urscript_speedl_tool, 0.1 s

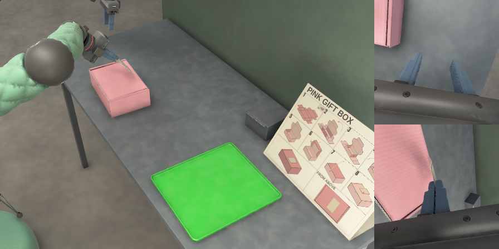R -293 878 1392, 63 71 32, 63 -70 33, 0. L -356 875 1666, -16 98 -8, -47 0 89, 50. Base. Camera 1077, 0 66 75, 100 1 0

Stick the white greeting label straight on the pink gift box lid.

speedl(in_tool([-0.004, -0.043, 0.039, 0.00, 0.00, 0.00]), a=5) # right
rq_move(255) # right
speedl(in_tool([0.000, 0.000, 0.000, 0.00, 0.00, 0.00]), a=5) # left
rq_move(139) # left
set_base([0.000, 0.000, 0.00])
